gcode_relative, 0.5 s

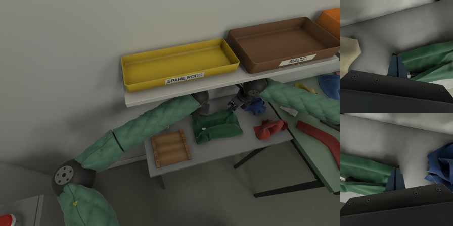R 797 -180 39, 11 13 -99, 43 -90 -7, 2. L 795 9 37, 10 -12 -99, -43 -90 7, 2. Base. Camera 417 211 748, 52 -9 -85, -21 -98 -3

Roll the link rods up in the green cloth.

T1 G91 G1 X-12.7 Y-0.7 Z9.9 A2.0 B-4.5 C16.1 S0.0
T2 G91 G1 X-11.9 Y0.2 Z9.8 A-1.6 B-4.3 C-16.2 S0.0
